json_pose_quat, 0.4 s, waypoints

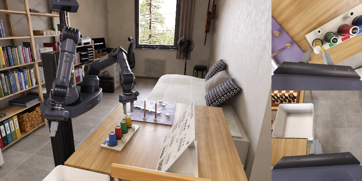R 227 -543 955, 6 -53 -85, -99 -10 0, 0. L 499 -144 940, 2 0 -100, -63 -78 -1, 42. Base. Camera 865 -1249 1465, -26 91 -31, 96 28 0
{"right": {"position": [0.227, -0.543, 0.955], "rotation": [0.186, 0.714, -0.643, 0.206], "gripper": 0.000}, "left": {"position": [0.499, -0.144, 0.940], "rotation": [0.000, -0.942, 0.335, -0.008], "gripper": 0.042}, "base": [0.000, 0.000, 0.000]}

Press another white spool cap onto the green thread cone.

{"left": {"position": [0.592, -0.043, 0.993], "rotation": [-0.010, -0.956, 0.286, -0.060]}}
